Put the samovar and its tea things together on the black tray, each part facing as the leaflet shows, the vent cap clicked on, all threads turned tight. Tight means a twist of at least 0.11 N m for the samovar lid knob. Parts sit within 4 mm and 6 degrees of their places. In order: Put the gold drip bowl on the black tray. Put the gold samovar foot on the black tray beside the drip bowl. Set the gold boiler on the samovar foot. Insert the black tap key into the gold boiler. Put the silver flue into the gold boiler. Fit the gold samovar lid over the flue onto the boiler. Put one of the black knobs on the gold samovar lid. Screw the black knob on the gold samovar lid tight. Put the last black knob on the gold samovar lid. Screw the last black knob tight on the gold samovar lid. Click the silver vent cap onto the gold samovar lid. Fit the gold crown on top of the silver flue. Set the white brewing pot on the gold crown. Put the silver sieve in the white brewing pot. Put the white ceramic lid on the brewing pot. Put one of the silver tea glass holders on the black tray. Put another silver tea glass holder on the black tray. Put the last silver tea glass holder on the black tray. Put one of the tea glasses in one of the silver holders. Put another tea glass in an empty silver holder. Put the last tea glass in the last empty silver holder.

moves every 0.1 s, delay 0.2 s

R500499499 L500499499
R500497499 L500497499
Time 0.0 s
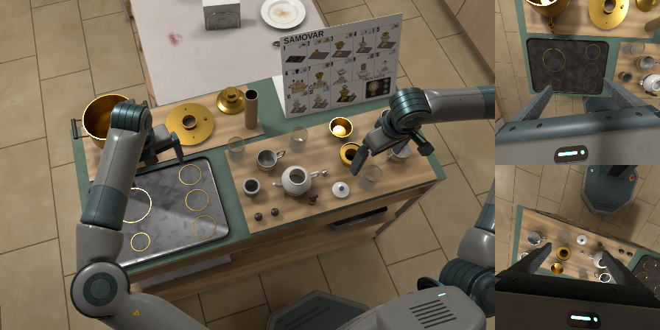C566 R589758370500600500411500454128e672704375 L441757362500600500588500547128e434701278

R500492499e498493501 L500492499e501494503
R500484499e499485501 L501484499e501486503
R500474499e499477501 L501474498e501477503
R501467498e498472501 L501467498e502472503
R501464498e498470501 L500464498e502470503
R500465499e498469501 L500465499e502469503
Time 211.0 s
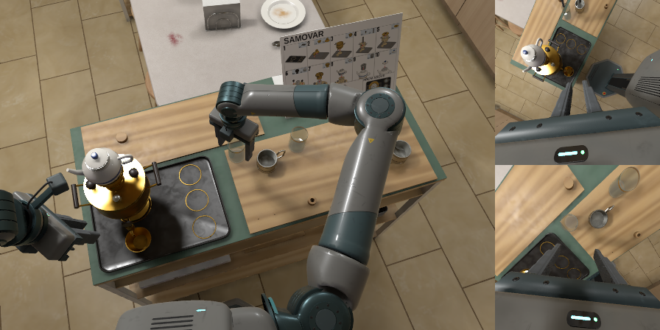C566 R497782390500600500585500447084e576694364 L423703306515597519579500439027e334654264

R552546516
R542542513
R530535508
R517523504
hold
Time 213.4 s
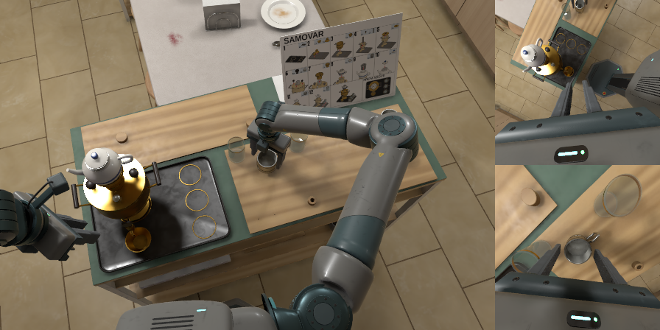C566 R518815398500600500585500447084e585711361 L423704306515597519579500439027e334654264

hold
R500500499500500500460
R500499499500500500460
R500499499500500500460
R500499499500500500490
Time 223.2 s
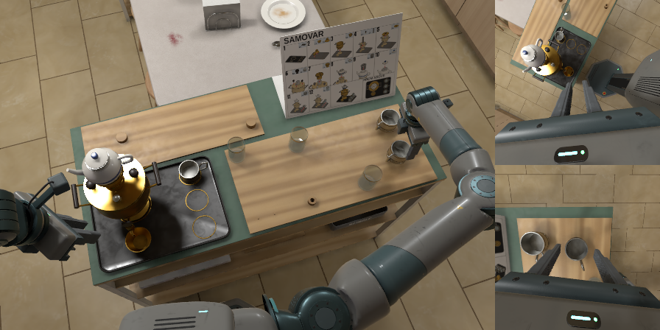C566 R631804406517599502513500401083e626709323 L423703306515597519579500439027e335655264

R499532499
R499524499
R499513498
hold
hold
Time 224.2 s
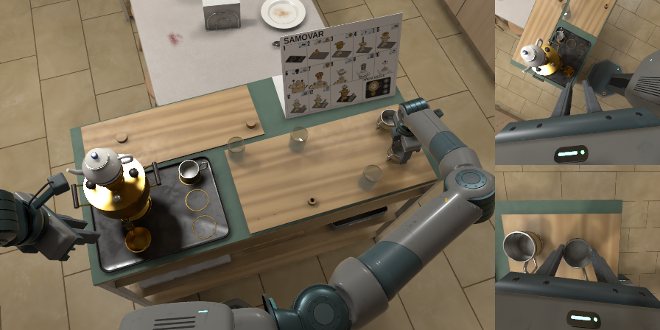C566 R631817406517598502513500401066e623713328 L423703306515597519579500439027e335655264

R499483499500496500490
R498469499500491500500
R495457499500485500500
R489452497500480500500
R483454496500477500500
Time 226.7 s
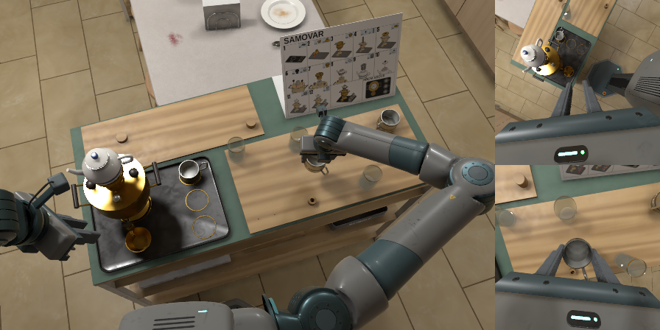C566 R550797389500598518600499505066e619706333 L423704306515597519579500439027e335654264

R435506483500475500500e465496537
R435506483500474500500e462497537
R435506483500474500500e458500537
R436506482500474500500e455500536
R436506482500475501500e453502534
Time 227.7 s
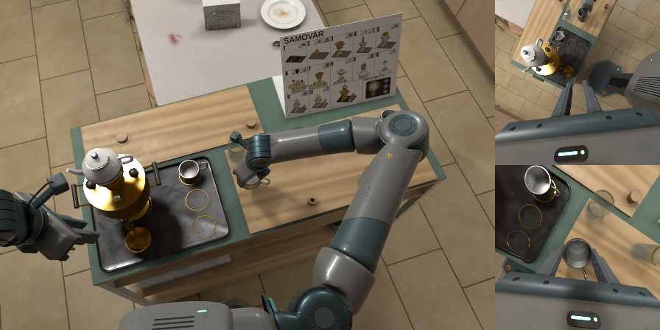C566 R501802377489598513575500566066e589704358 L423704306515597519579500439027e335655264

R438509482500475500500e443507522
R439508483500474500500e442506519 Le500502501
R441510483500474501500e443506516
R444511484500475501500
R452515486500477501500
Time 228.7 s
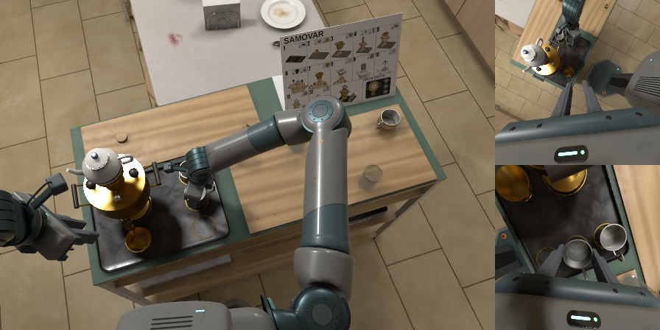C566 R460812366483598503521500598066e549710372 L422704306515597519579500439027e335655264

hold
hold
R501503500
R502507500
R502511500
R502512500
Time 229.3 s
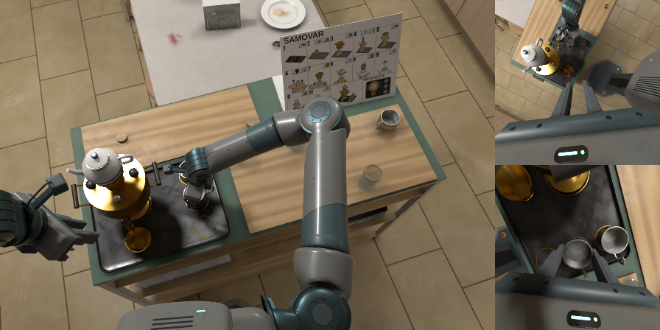C566 R459813366482598503520500598066e548712372 L422704306515597519579500439027e335655264

R501511500
R501510500
hold
R501503499
hold
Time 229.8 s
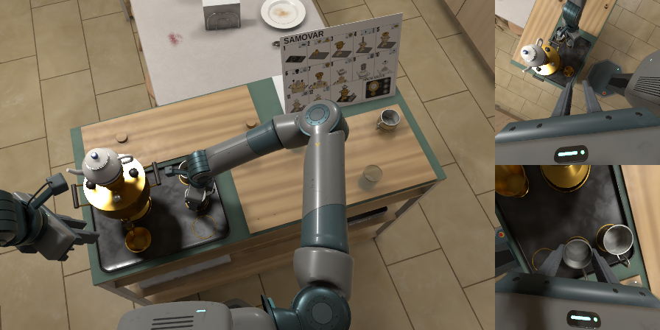C566 R460818366482598503520501598066e548715372 L422704306515597519579500439027e335655264

hold
hold
R501501499500500500512
hold
hold
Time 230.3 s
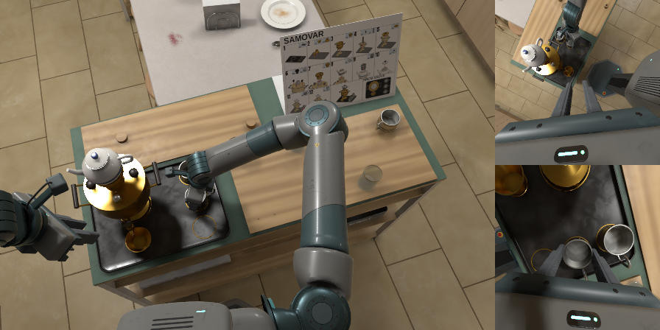C566 R460818366482598504520500598068e548715372 L422704306515597519579500439027e335655264

hold
R500493499
R500482499e500486501
R500469499 Le499501502
R501458499
R506451501500503500500
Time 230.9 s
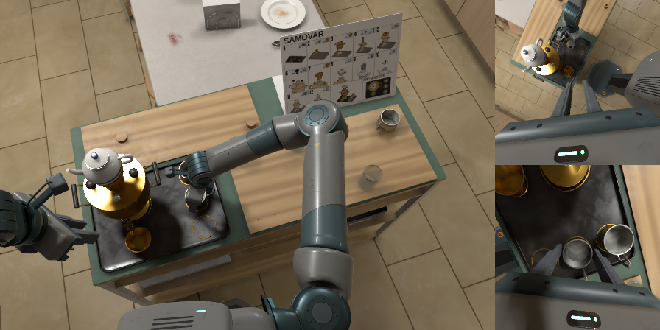C566 R460817366482598503520500598078e548714372 L422704306515597519579500439027e335655264

R515450506500509501500
R530455512500514501500
R546464520500518502500
R559476524500520502506
R567486528501520502500e566494479
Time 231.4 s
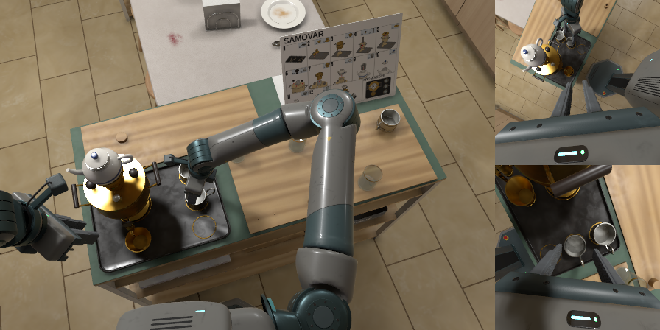C566 R463799368482598505527500596078e554702371 L422704306515597519579500439027e335655264

R569493529501519501500e565497476
R570496529501518501500e562500473
R570499529501518501500e559504471
R570499529501518501500e556505469
R570500529501518501500e554505467
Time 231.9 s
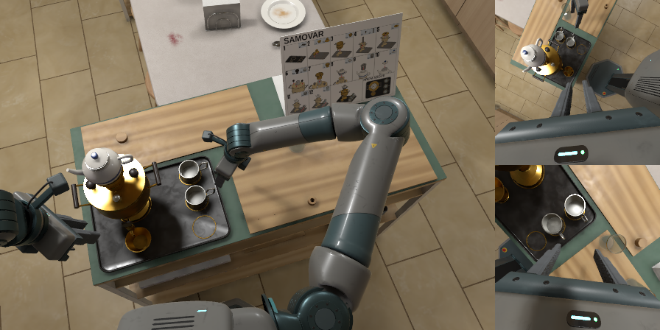C566 R491793380481598511553500584084e586699360 L423704306515597519579500439027e335655264

R570501529501518501500e548505467
R570501529502518501500
R570501529502517501500
R570501529502517500500
R570500529502517500500
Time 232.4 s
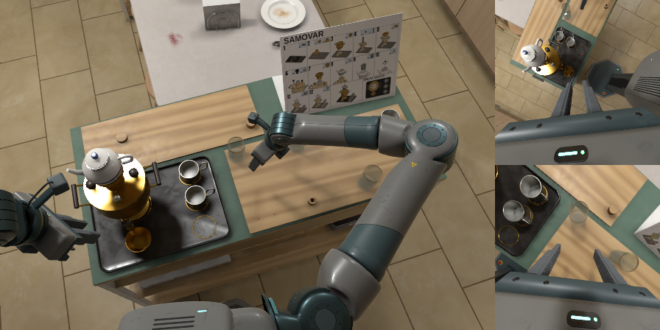C566 R519794392483597517573501569084e606702346 L423703306515597519579500439027e335655264

R570501529502518500500e527505472
R570500529502518501500e525505473
R570500529502518501500e521505476
R570500528502518500500e518504478
R571501528502518500500e514504482
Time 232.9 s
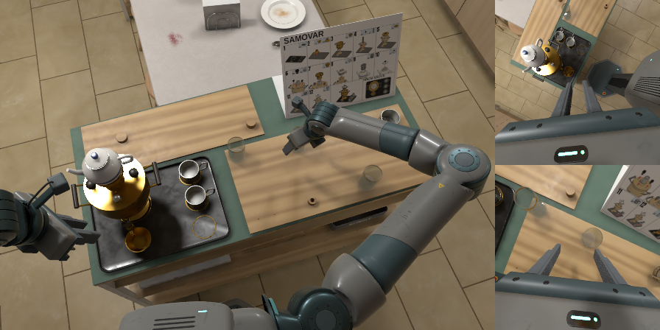C566 R547794405486596523587501549084e618704334 L423703306515597519579500439027e335654264

R570500528502517500500
R570499529502517500500
R570500529502517500500
R571500529503518499500
R571500529503518499500
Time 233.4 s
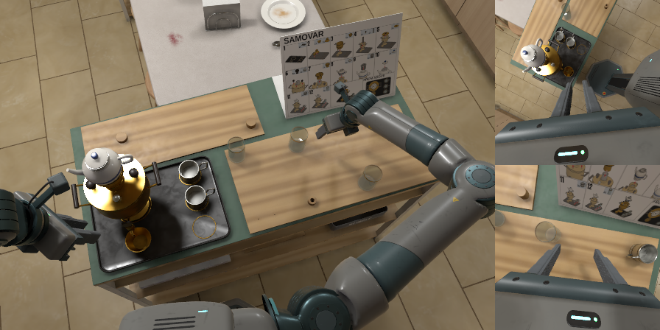C566 R576795416491596527596501527084e624706327 L423703306515597519579500439027e335655264

R571501528503518499500e497501504
R570502528502518499500e494500508
R570503528503519499500e491501513
R570505528503519499500
R562509525503518499500
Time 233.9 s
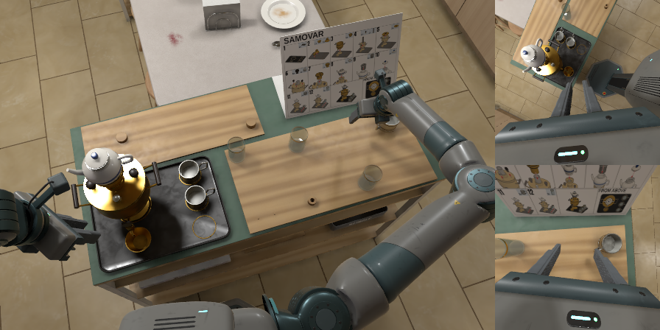C566 R601796427498595531600501505084e624707327 L423703306515597519579500439027e335655264

R549513519502516499500
R532513512502512499500
hold
R506503502
hold
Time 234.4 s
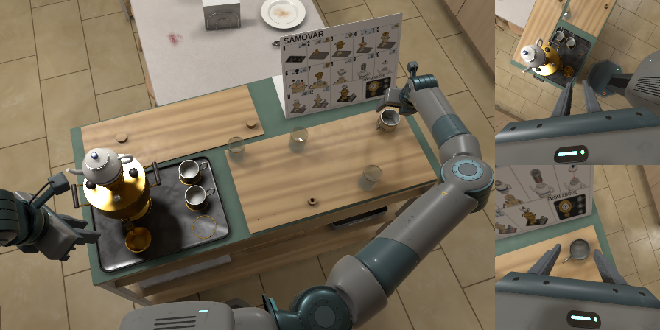C566 R626801437506594533598501480084e619710334 L423703306515597519579500439027e335655264

hold
hold
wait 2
R498498498
hold
R498498498
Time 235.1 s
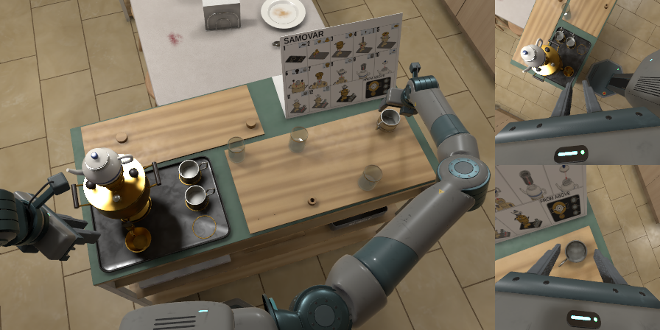C566 R626802438507594533598500479084e618711334 L423703306515597519579500439027e335655264

hold
hold
R499507500
R498516501
R498527501
R499533500
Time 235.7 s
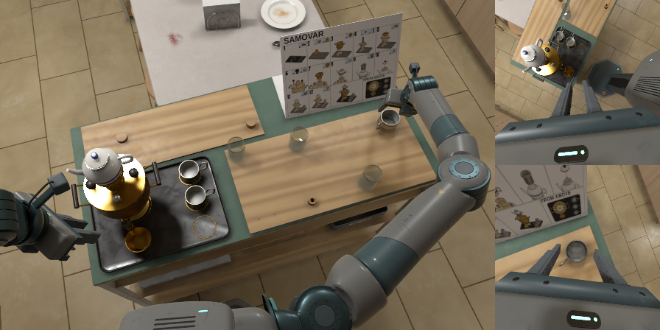C566 R626803438507594533598500479084e618711335 L423703306515597519579500439027e335655264

R499533499
R500529499500500499500
R499518498
hold
hold
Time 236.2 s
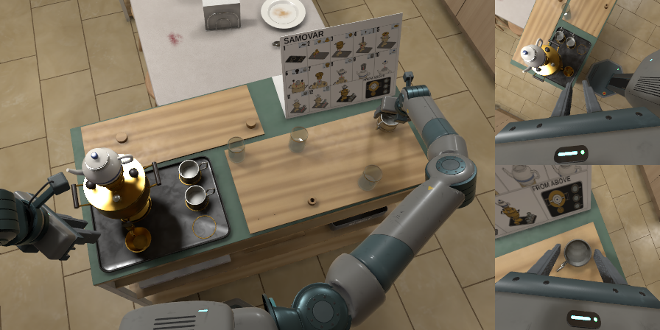C566 R626815438507594533598500479084e615717338 L423703306515597519579500439027e335655264

R499499499500500500460
R500499499500500500460
R500499499500500500460
R499499499500500500490
R499497499500499500490
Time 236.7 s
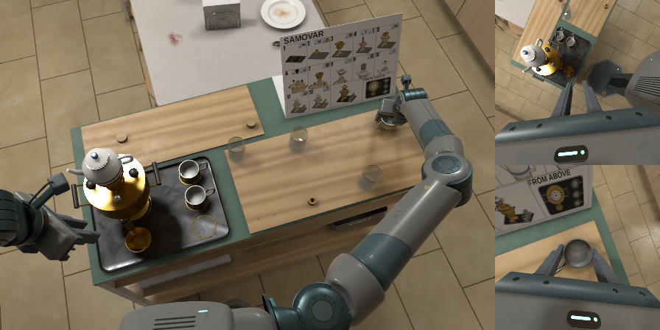C566 R626817438508594533598500479066e614717338 L423703306515597519579500439027e335655264

R498490498500498500490
R494482496500495500500
R483477490500489500500
R469478483500482500500e516485481
R458482476500477500500e518487479
R451486472500475500500e517490480
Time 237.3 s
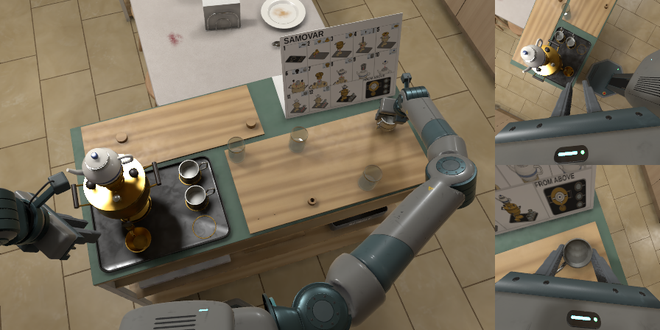C566 R623812437505594533599499486066e618714335 L423703306515597519579500439027e335655264

R448490470500475501500e515495481
R446492469500475501500e514496481
R445494468500474501500e511497485
R444494467500474501500
R443495466499474501500
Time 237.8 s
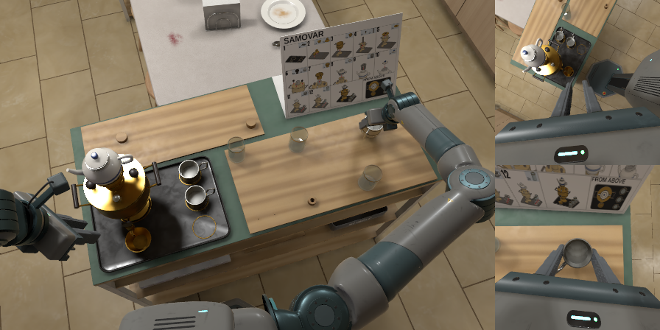C566 R604808426494594534598499519066e625711326 L423703306515597519579500439027e335655264

R443495467499475501500
R443495467499475500500
R443496466500475500500
R443496466500474500500
R443496465500474501500
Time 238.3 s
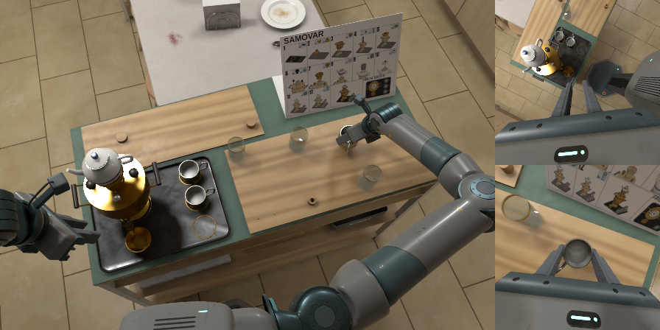C566 R582807413483594529585499552066e627711322 L423703306515597519579500439027e335655264

R443496466500474501500e496498508
R443496465499474501500e493496512
R444496466499475500500
R444495466499475500500
R444496465500475500500
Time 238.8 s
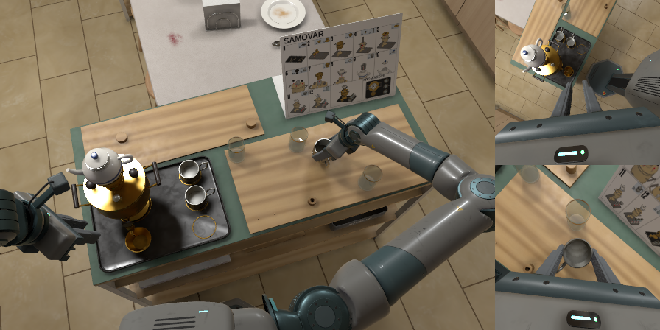C566 R559806400473594521561499579066e625710324 L423703306515597519579500439027e335655264

R444496465500474501500
R445496465500474501500e484498523
R445495465500475501500e481497526
R445495465500475500500e477496528
R445496465500475500500e474497530
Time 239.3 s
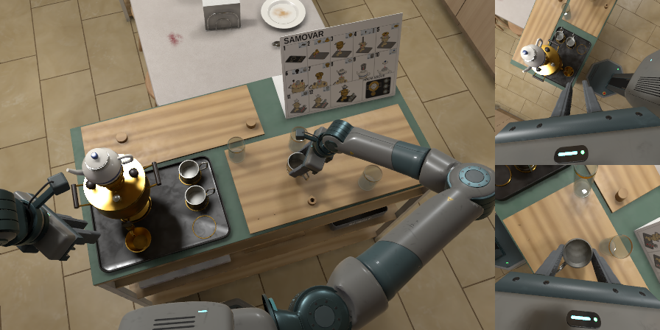C566 R537805387468594511530499595066e620710332 L423703306515597519579500439027e335655264

R446496465499474500500e471497532
R446496465499474500500e467499534
R446496465500475500500e464499534
R446496464500475501500e461499534
R446496465500475501500e456499535
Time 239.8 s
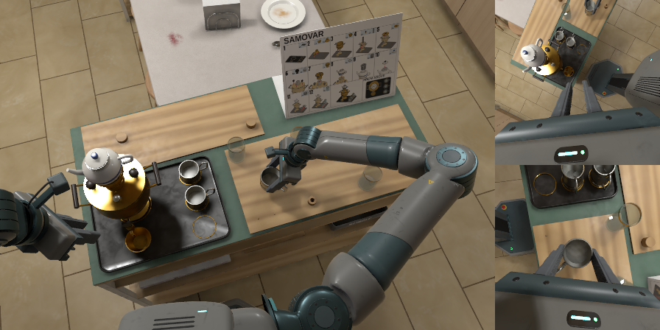C566 R517804375466594500498500600066e611709342 L423703306515597519579500439027e335655264

R447496465500475501500e455498534
R448497466500475500500e451498534
R449498466500475500500e446500533
R450499467500474500500e445502531
R451501468500474500500e442503529
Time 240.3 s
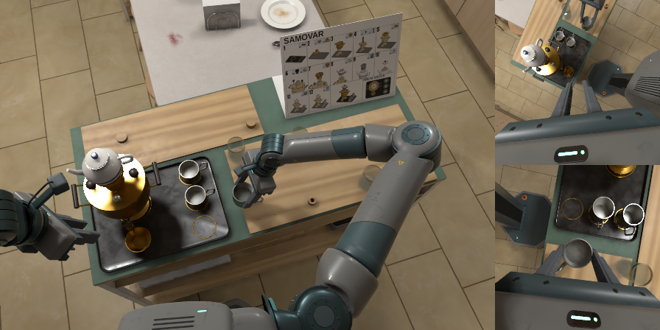C566 R495803361468594488464499593066e595708355 L423703306515597519579500439027e335654264

R454503469499475501500e442505524
R456507470500475501500
R461511473500475501500
R466515476500475500500
R476519483500479500500
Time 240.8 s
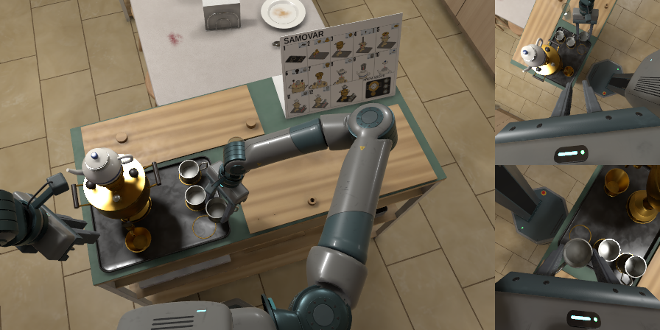C566 R474804348475594477431500572066e567710368 L423704306515597519579500439027e335655264

R485520489500484500500
R493515494500490501500
hold
hold
R501500499
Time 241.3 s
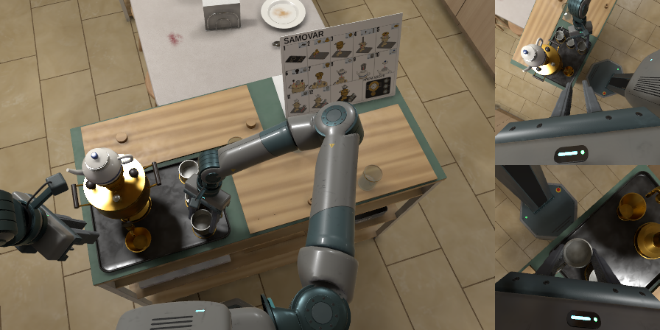C566 R466812342482594471415500553066e556715371 L422704306515597519579500439027e335655264

hold
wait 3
R502500499
hold
hold
hold
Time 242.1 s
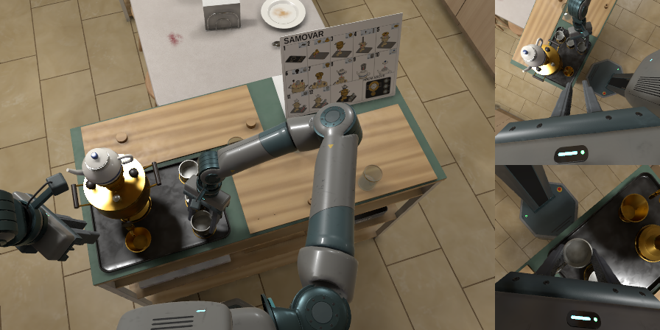C566 R466812342482594471415500552066e556715371 L422704306515597519579500439027e335655264

hold
R501503499
R501507499
R501510499
R501511499
R501511500
R501510500
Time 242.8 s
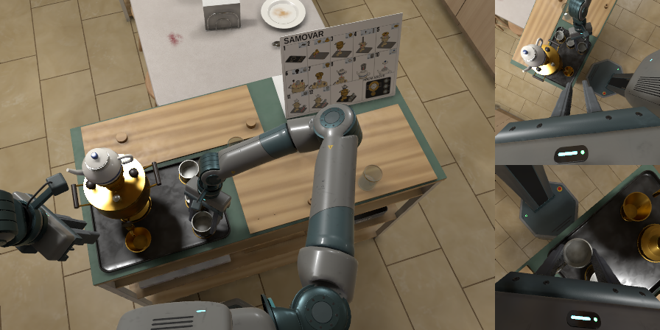C566 R467815342482594471415500552066e556717371 L422704306515597519579500439027e335655264

hold
R501503499
hold
hold
R501501499500500500512
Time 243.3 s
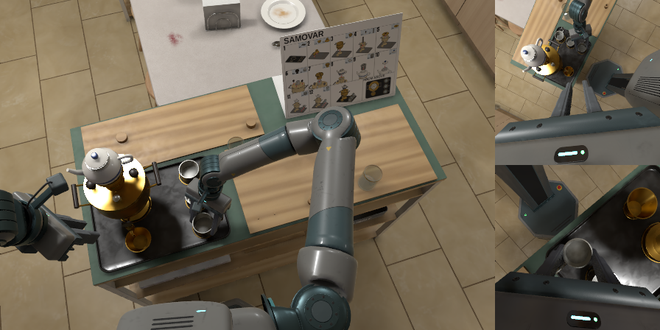C566 R467818342482594471415500552066e556719371 L422703306515597519579500439027e335655264

hold
hold
hold
R501497499
R500488499e499491501
R500478499e500485501
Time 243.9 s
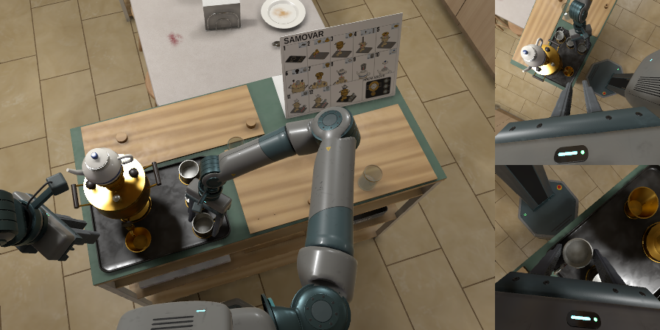C566 R467818342482594471415500552078e556719371 L422704306515597519579500439027e335655264

R500466499e503477501
R502458501e505472500
R505455509502500499500e507469499
R509457521504500497500
R516467537506500496500
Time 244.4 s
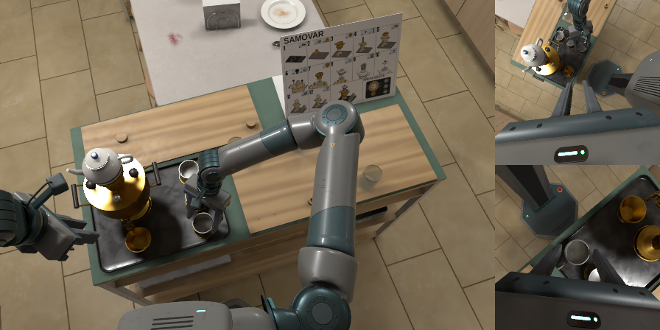C566 R467806343482594472415499553078e557710371 L422703306515597519579500439027e335655264

R522476551507500495500
R526484561508500495500
R528488565508500495500
R529491567508500495500
R529492567508500495500e507490497
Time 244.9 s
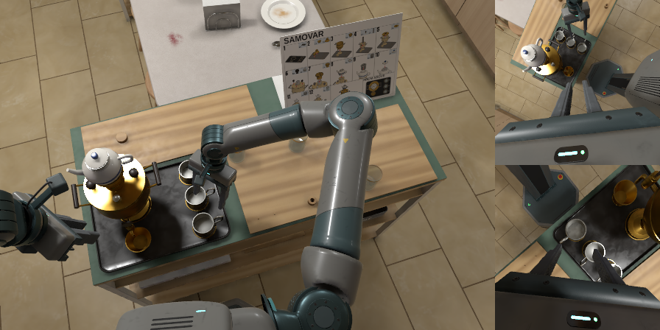C566 R475796362488597481415500553078e563702369 L422704306515597519579500439027e335654264

R528494567509501494500
R528495567509501494500
R528498566509501494500
R528501564509500494500
R524507553509500495500
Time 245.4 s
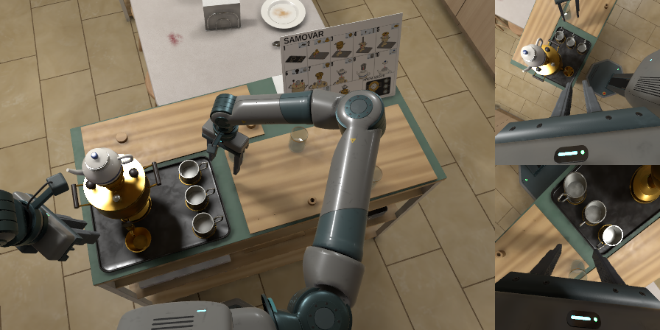C566 R486794390495599491415500553078e566699368 L423703306515597519579500439027e335655264

R518511539507500496500
R510510522505500497500
hold
hold
hold
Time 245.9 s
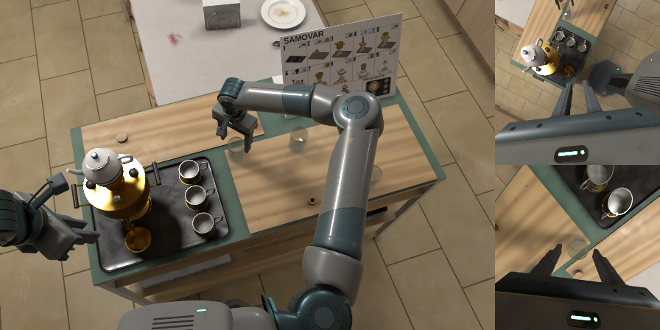C566 R493797405500600499415500553078e565700369 L423704306515597519579500439027e335655264

hold
hold
R501511500
R501522501501501500500e492510503
R501531501
R500531501
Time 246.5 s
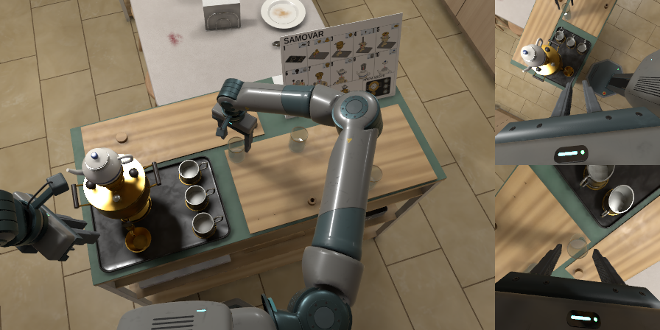C566 R493798405500600500415500553078e564701369 L423703306515597519579500439027e335655264

R500522500
hold
hold
R500500499500500501460
R500499499500500500460
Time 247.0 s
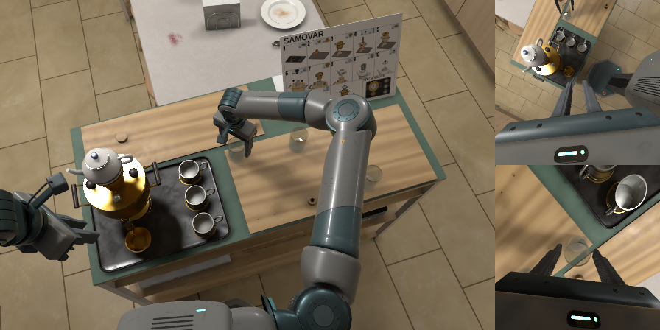C566 R493809406500600500416500554078e562706370 L423704306515597519579500439027e335655264

R500499499500500500460
R500499499500500500490
R500497499500500500490
R500488499500500500490
R498476498
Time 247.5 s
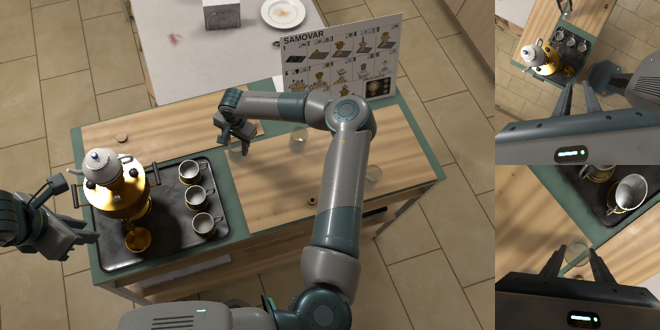C566 R493809406500600500416500554057e562706370 L423704306515597519579500439027e335655264

R487462493
R473453487
R457453480
R447458475e462476505
R440466473e455480505
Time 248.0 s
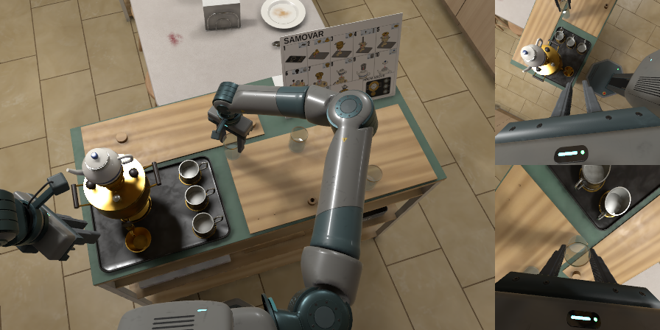C566 R486795403500600501416500554057e559699370 L423703306515597519579500439027e335655264

R437473471e449485505
R436483470e446492504
R438493471e445499503
R452508477e456507502
R469518485e469514502
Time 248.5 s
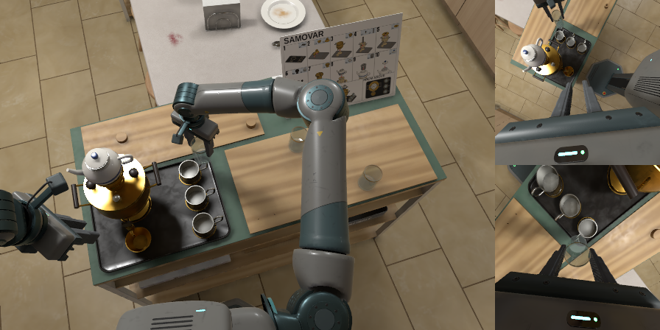C566 R464786393501600500416500554057e544693371 L422704306515597519579500439027e335654264

R486518492e485511501
hold
hold
hold
hold
